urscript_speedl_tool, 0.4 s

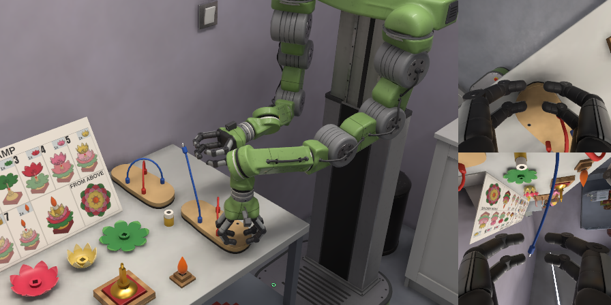R -54 926 1485, -77 13 -63, 62 -7 -78, 29, tips 18 -22 131, 18 23 131, -18 23 131, -18 -23 131. L 62 1086 1308, 0 100 0, -99 0 -14, 23, tips 18 20 130, 18 -20 130, -18 -19 130, -18 20 130. Base. Camera 1133, 2 52 85, 100 -3 0

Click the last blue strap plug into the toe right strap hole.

speedl(in_tool([-0.025, 0.028, 0.015, -0.12, -0.36, 0.48]), a=5) # right
rq_move(197) # right
set_thumb([0.000, 0.000, 0.000]) # right
set_index([0.000, 0.000, 0.000]) # right
set_middle([0.000, 0.000, 0.000]) # right
set_ring([0.000, 0.000, 0.000]) # right
speedl(in_tool([0.000, 0.000, 0.000, 0.00, 0.00, 0.00]), a=5) # left
rq_move(208) # left
set_thumb([0.000, 0.000, 0.000]) # left
set_index([0.000, 0.000, 0.000]) # left
set_middle([0.000, 0.000, 0.000]) # left
set_ring([0.000, 0.000, 0.000]) # left
set_base([0.000, 0.000, 0.000])
